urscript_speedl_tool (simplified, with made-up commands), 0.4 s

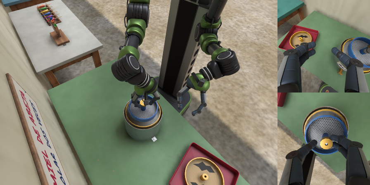R 29 613 393, 0 100 -1, -100 0 -8, 36, tips 0 -26 145, 12 25 146, -12 29 147. L 204 586 347, -35 64 -68, -89 0 45, 42, tips 0 30 146, 12 -29 147, -12 -29 147. Base. Camera 840, 0 81 59, 100 0 0

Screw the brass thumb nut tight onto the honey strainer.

right: speedl(in_tool([0.000, 0.004, 0.001, 0.00, 0.01, -0.07]), a=5)
right: rq_move(185)
right: set_thumb([0.000, 0.000, 0.000])
right: set_index([0.000, 0.000, 0.000])
right: set_middle([0.000, 0.001, -0.002])
left: speedl(in_tool([0.000, 0.000, 0.001, 0.00, 0.00, 0.00]), a=5)
left: rq_move(170)
left: set_thumb([0.000, 0.000, 0.000])
left: set_index([0.000, 0.000, 0.000])
left: set_middle([0.000, 0.000, 0.000])
set_base([0.000, 0.000, 0.000])
